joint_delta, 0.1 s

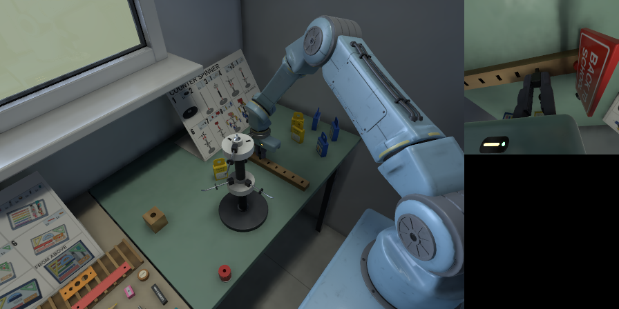R joints 34 67 19 86 -40 38 79, 592 -209 48, 0 4 -100, 100 1 0, 13. Torso joints 574. Base. Camera 126 354 738, 54 -49 -69, -73 -68 -8

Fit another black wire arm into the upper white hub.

R502485503507504510493487
